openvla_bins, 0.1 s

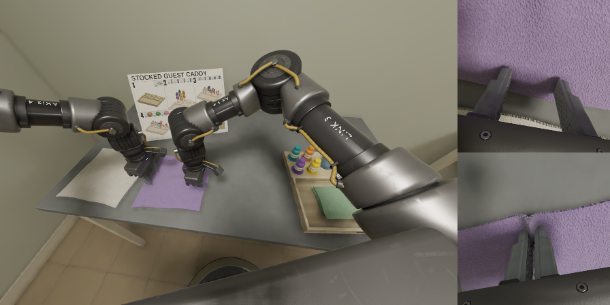R -110 120 611, 0 65 76, -15 75 -65, 5. L -307 91 622, 0 66 75, -15 74 -65, 49. Base. Head -11 49. Camera 554, 0 -66 -75

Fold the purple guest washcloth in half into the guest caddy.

128 128 128 128 128 128 0 129 130 130 128 128 128 115 128 128 128 128 128
